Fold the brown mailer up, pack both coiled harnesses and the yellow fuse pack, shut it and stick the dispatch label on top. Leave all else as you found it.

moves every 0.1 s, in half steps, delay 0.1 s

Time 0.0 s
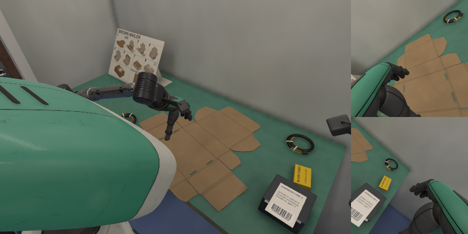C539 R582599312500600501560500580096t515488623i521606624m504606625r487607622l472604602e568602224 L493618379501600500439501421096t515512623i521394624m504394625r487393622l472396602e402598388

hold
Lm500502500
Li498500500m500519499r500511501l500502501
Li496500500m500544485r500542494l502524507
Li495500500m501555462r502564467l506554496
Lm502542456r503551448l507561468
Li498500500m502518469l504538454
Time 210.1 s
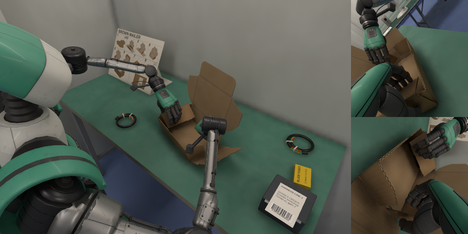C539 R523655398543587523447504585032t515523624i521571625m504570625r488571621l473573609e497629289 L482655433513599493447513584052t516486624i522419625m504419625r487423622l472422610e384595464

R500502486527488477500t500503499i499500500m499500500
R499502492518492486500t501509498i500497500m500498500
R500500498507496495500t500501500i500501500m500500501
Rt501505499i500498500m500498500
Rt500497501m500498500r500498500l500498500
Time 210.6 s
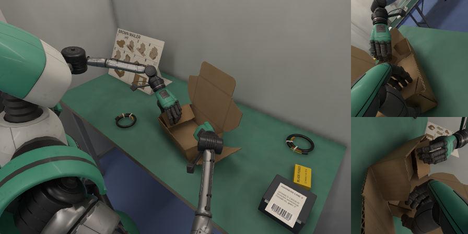C539 R523655396553573542441497580019t515532623i521566625m504566625r488567621l473569609e493631278 L482655433513599493447513584052t516486624i521419626m504419625r487423622l472422610e384595464

Rt500501501i500496501m500494500r500496500l500496500
Ri500496500r500496500l500496500
Rt500503500i500495500m500495500r500496500l500496500 Lt500498500m501501499
Rt500504500i500494500m500494500r500496500l500496500
Rt500504500m500494500r500496500l500496500
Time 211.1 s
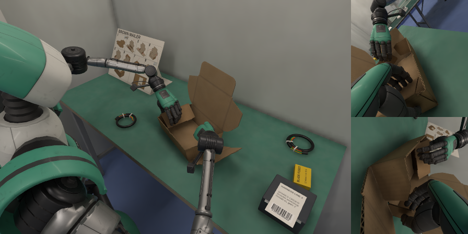C539 R523655396553573542441497580014t515532624i521562625m504561626r488563621l473565609e493631278 L482655433513599493447513584052t516486624i521419626m504419625r487423622l472422610e384595464

Rt500504500i500495500m500494500r500496500l500496500 Lm500502500
Rt500504500i500494500m500494500r500496500l500496500
Rt500504500i500494500r500496500l500496500
Rt500501500i500495500m500499500r500495500l500495500
Rt501513495i500494497m500496497r500492500l500492500
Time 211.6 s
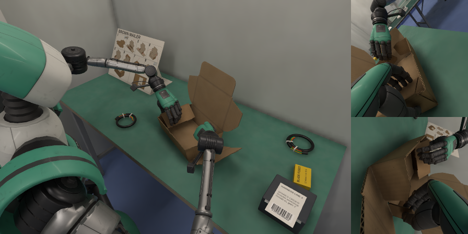C539 R523655396553574542441497580002t515537625i521555626m504553626r488557621l472559609e493631278 L482655433513599493447513584052t515486624i521419626m504419625r487423622l472422610e384595464

Rt503525488i499488493m501493495
R498502500500502498500t504533482i499485491m501490494r500493498 Li501500499
R492506503503508492500t504531484
R485510504506516487500i497484493m501489495r501493497l500499500 Lm499502500
R484514502508516481500t503531484m501490495
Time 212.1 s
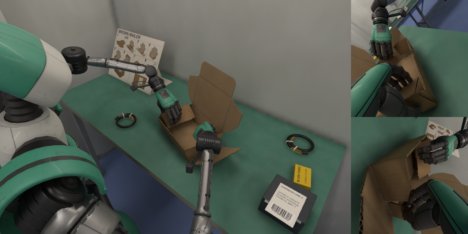C539 R523655396555573542441498581000t516540623i525552624m504552625r487552622l472551609e493631277 L482655433513599493447513584052t515486624i522419625m504419625r487423622l472422610e384595464

R484518500509512479500i493485493 Lt501499501i499500501
R486516502508514483500m499491495
R487512511505520489500
R488508515503526492500r502493496 Lt501498500
R490506515503528494500
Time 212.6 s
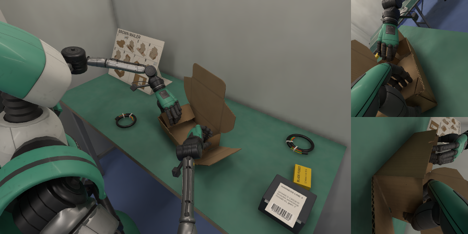C539 R520657397572559536455500589000t515540623i517552624m504552625r487551622l472550609e487639277 L482655433513599493447513584052t515486625i521418626m503420625r487423622l472422610e384595464

R495506509502522498500 Lt501498499
R497508506500514500500 Lm501502500
R500512502r500495497
R500516500
R500516498500502500500
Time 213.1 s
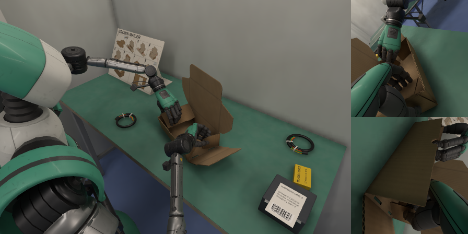C539 R518658399578557525469500595000t514540623i517552625m503552625r488551622l472550609e483646283 L482655433513599493447513584052t516486624i521418626m503420625r487423622l472422610e384595464

hold
hold
L488498501500486498500
L476494501501472494500e445482508
R502518498497500508500 L474492501503464492500t500499500
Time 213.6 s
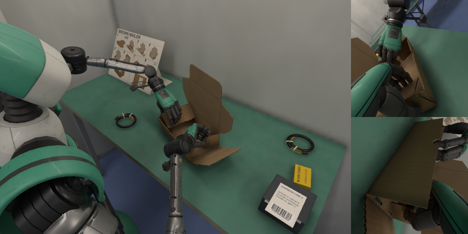C539 R518658399578557526469500595000t514540623i517552625m503552625r487551621l472550609e483646283 L481655433513599494444513582052t516486624i521418626m504419625r487423622l472422610e382595464

R502520498494500513500 L478494499505464491500t500501500
R502520498495502511500 L484498496505466491500t499501500
L487498494505466491500r500502500
L489498493509466493500m499504500r500503500
Rr501496499 L493498489511468495500t500501500
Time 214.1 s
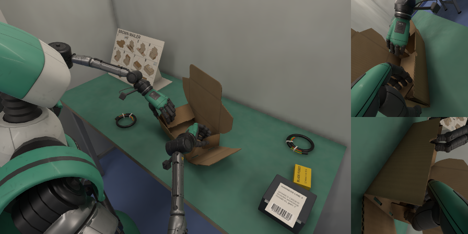C539 R518658399576561525469500595000t513540623i517552625m503552625r487551621l472550609e484646283 L476654432523597503423516562052t516485624i521418626m504419625r487421622l472422610e369589465

L497500488512468497500r500504499e496490500
L500502486514468500500m500503499r500504499e508504501
L506502487516466500500r500504499
L510500487518468502500
L514500488518468504500
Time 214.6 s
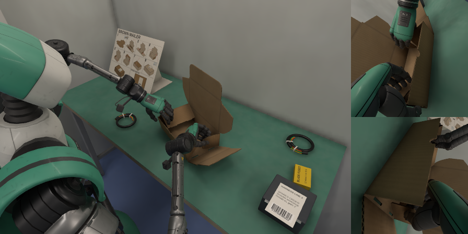C539 R518658399576561525469500595000t513540623i517552625m503552625r487551622l472550609e484646284 L475653429522595521409512539051t515486624i521419626m503421625r487423621l472422610e369587465

L516502488516470504500r501502500
L515502494512480503500
L512500499m500499500r500499500
L512500503r500498500
L512502503502500500500m501498500
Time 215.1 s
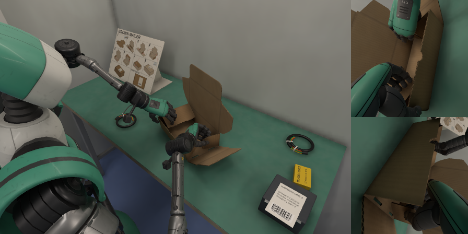C539 R518658399576561525469500595000t513541623i517552625m503552625r487551622l472550609e484646284 L477653427514592536402507520051t515486624i521419626m503422624r488426621l472422610e381587464

Rr501495498 L512502503
L512502503502498502500m500498501
L514502504t499497500
L514502504
Lt499495500
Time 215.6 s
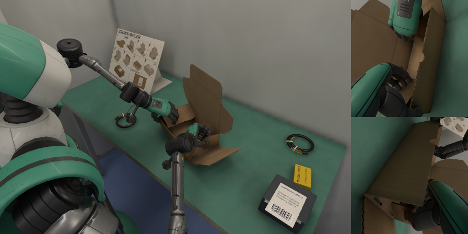C539 R518658399576561525469500595000t513540623i517552625m503552625r487551622l472550609e484646284 L480653428512592537402506519055t516489624i521419626m504419625r488424621l472422610e383587463

Lt499494500
hold
Lt499493500
hold
R502520498 Lt500493500
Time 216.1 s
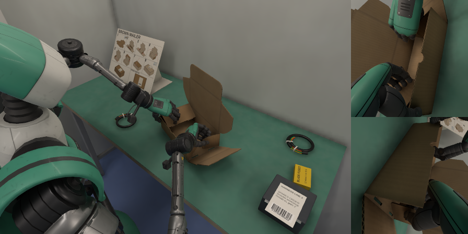C539 R518658399576561525469500595000t513540623i517552625m503552625r487551622l472550609e484646284 L480653428512592537402506519055t515488624i521419626m504419625r488424621l472422610e384587463

R502520498497500510500 L506502503
R502518498494500513500 L509502505t500493499m500501499
R504518498494502515500 L511502505
R504518500494502513500 L509502505
R502520498
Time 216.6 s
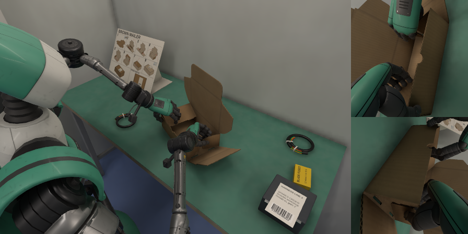C539 R518658399572565524469500595000t513541623i517553625m503552625r487551622l472550609e485645284 L481653428512592537402506519050t516484624i521419626m504420625r488424621l472422610e385587463

R502520498497500506500
L504500500t500497500
Lm500500501
Lt500498500
hold
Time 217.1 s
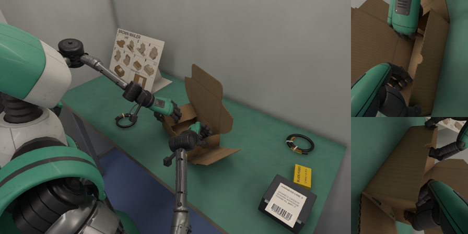C539 R518658399570567523469499595000t513541623i517553625m503552625r487551621l472550609e486645285 L482653429513592537402506519050t516484624i521419626m504420625r488424621l472422610e385587463

Lt499498500
R502520498492502501500
R502520498488502497500 Lt499499500m500499500
R500522500489500493500
R500522500491500489500
R500522498495500487500
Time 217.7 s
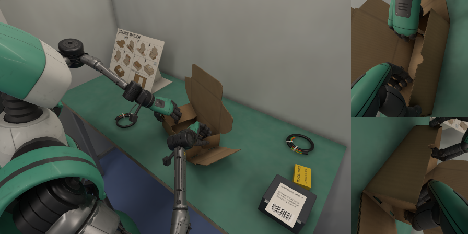C539 R518658399573565520469505595000t513541623i517553625m503552625r487550621l472550609e486645286 L482653429513592537402506519051t516485624i521419626m504420625r488424621l472422610e385587463

R500522498500500486500 Lt499499500
hold
R500522496500500496500
Lt499500500
hold
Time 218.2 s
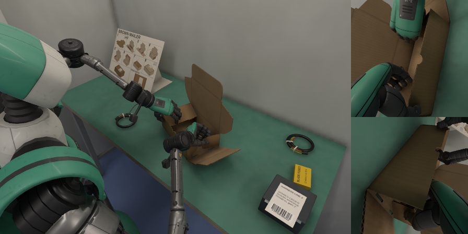C539 R518658399579558520470508595000t513541623i516553625m503552625r487550621l472550609e485645286 L482653429513592537402506519051t515485624i521419626m504420625r488424621l472422610e385587463

R500520498498500500500
Lt500501500
L502506500501502506500
L504512500504504515500
L504514502504502519500e527480491
L504514502502502518500
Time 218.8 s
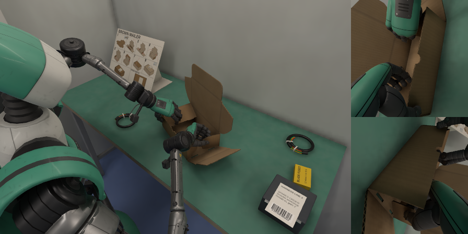C539 R518658399579558521469508595000t513541623i516553625m503552625r487550621l472550609e485645286 L482654428507592539402499521052t515486624i521419626m504419625r488424621l472422610e387586463

L502512502502500516500
L502512502502500514500
L501510506501498512500r499500501
L501510506501498512500
L503512506501498512500
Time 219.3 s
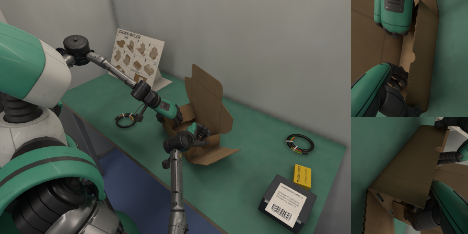C539 R518658399579558521469508595000t513541623i516553625m503552625r487550621l472550609e485645286 L482657429496591540403486520052t515486624i521419626m504419625r487424621l472422610e393583461

L504512504501498512500
Lr500499500
L502504502500498504500
hold
hold
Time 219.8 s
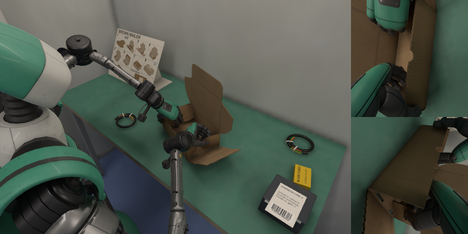C539 R518658399579558521469508595000t513541623i516553625m503552625r487550621l472550609e485645286 L481658430489591541404480519052t515486624i521419626m504419625r487423622l472422610e396583459

L500504504
L500506504502498500500
L502506504502496500500
L502506504
L502506504500496500500r501501501
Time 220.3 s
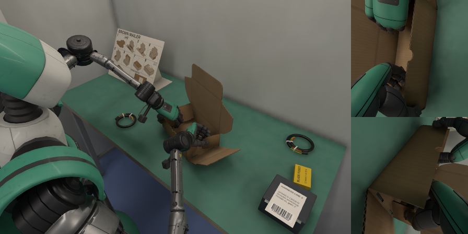C539 R518658399579558521469508595000t513541623i516553625m503552625r487550621l472550609e485645286 L481659430488590542404480517052t515486624i521419626m504419625r487423622l472422610e396583459

L500508504
hold
L500504504500498502500r500501500
hold
Lr499502499
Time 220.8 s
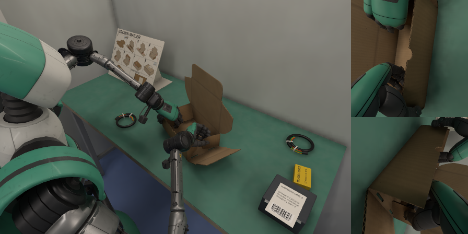C539 R518658399579558521469508595000t513541623i516553625m503552625r487550621l472550609e485645285 L481659430488590542403480516052t515486624i521419626m504419625r488422622l472422610e396583459

L502502504500502500500
L495504505498508496500r499503499
L489504507495516491500r499503500
L485504510489526491500
L484504514485530490500r500504500
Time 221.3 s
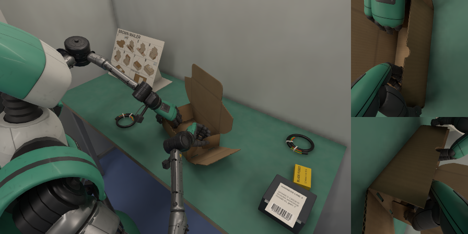C539 R518658399579558521469508595000t513541623i516553625m503552625r487550621l472550609e485645285 L480660431495591540404484525052t515486624i521419626m504419625r487421622l472422610e393584461

L488502517483530490500r500505500
L496502518481528490500e448504510
L504502517483520492500r500506499e469500504
L510500515486510496500r500506499e488506503
L514500514488502501500e498506502
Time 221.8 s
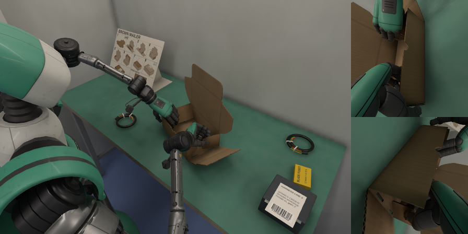C539 R518658399579558521469508595000t513541623i516553625m503552625r487550621l472550609e485645285 L479660433511596526412497548052t515486624i521419626m504419625r487423622l472422610e380586464

L517500512488500501500e502502500
L513500512492498499500
L505500507t501499500
Lr499502500
hold
L503502506498500502500t500499500i500503500m500503500r500502500l500501500
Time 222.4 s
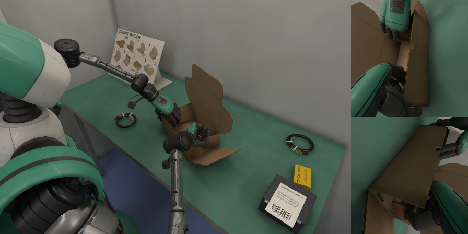C539 R518658399579558521469508595000t513541623i516553625m503552625r487550621l472550609e485645285 L481660434511597520413500549053t515487624i521419626m504419625r487424622l472422610e380587464

L507502509493506505500i500508499m500508500r500501500l500504500
L509502513489512509500i500512499m500512500
L511500513487516509500t500493500i500503500m500501500l500502500
L511500511487518509500t500489499i500501500m500499500l500499500
L509500509487520509500t500489499i500501500m500499500l499500500
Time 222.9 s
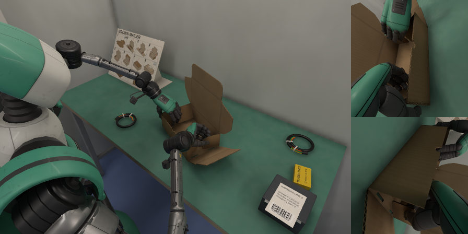C539 R518658399579558521469508595000t513541623i516553625m503552625r487550621l472550609e485645285 L482660435509599514416500554043t515486624i521428625m504428625r488424622l473425609e381588464

L507498509487522509500t500492499
L507498507489524509500t500492499i500504500m500503500
L505498505491528509500t501491498i500504499m500503499
L504498502493530505500t501491498i500505499m500504499
L502498502496528504500t500490498i500504499m500504499r500502500l501500500
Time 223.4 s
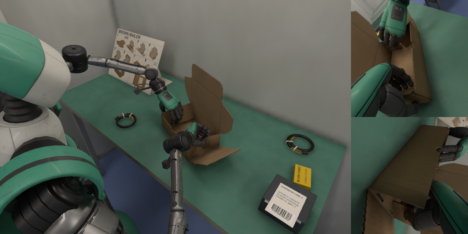C539 R518658399579558521469508595000t513541623i516553625m503552625r487550621l472550609e485645285 L483659437502600502431500572032t515476624i521431625m504427625r487425622l472425609e386594463

L502498502498518502500t500490498i500503499m501504499
Lt500489498i500504499m501504499r500502500
Lt500488497i500505499r500502500
Lt500487497i500506499m500504500r500502500
Lt500486496r500502500
